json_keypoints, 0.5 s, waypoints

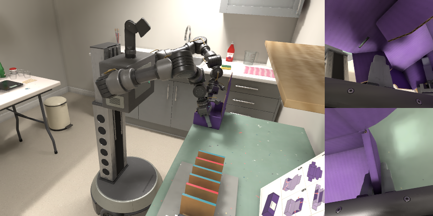R 557 -10 883, 40 -1 -92, -2 -100 1, 9. L 502 191 910, -6 -47 -88, 49 -79 38, 0. Base. Camera 651 -1079 1491, -30 84 -45, 93 36 5
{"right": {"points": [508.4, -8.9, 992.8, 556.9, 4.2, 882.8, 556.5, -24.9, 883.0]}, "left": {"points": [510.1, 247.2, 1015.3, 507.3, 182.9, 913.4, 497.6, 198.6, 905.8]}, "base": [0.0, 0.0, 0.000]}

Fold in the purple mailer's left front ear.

{"right": {"points": [507.6, -8.5, 988.2, 557.1, 0.1, 878.7, 556.9, -19.9, 878.9]}, "left": {"points": [489.0, 229.3, 1017.7, 487.0, 166.5, 915.0, 477.2, 182.4, 907.4]}, "base": [-0.1, 0.0, 0.000]}
